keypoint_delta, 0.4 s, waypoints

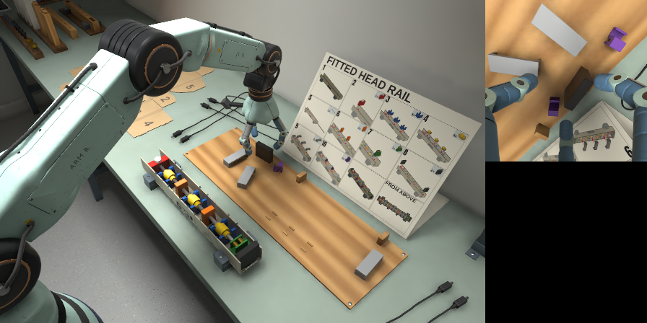R 33 680 820, 0 100 -1, 68 0 73, 72, tips 0 -44 147, 38 22 146, -38 22 147. Base. Camera 752, -1 67 74, 100 2 0

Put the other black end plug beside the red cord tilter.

R501519500496500499503499504t500499500i500500500m500500499 B500500500
